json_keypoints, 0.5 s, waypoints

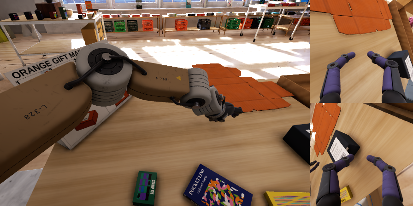R 528 -491 90, 58 33 -74, -29 -77 -56, 31, tips 0 -27 146, 0 21 146. L 610 -78 62, 64 -40 -66, 8 -81 58, 30, tips 0 23 146, 0 -23 147. Base. Head 21 37. Camera 112 27 456, 74 29 -61, 36 -93 0
{"right": {"points": [457.8, -529.7, 179.4, 535.1, -470.8, 104.5, 520.4, -510.3, 75.7], "thumb": [0.0, -26.7, 145.6], "index": [0.0, 21.0, 145.7]}, "left": {"points": [533.3, -30.0, 140.4, 612.0, -98.5, 76.1, 608.0, -58.1, 47.4], "thumb": [0.0, 23.3, 146.3], "index": [0.0, -23.0, 146.7]}, "base": [0.0, 0.0, 0.000], "head": [0.364, 0.647]}

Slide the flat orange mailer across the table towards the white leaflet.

{"right": {"points": [461.6, -539.9, 179.3, 543.0, -485.4, 105.7, 526.9, -522.1, 77.2], "thumb": [0.0, -23.2, 146.5], "index": [0.0, 22.7, 146.4]}, "left": {"points": [541.7, -34.5, 137.6, 622.5, -104.4, 77.6, 619.5, -64.8, 47.8], "thumb": [0.0, 24.0, 146.1], "index": [0.0, -23.0, 146.2]}, "base": [0.2, 0.1, 0.000]}
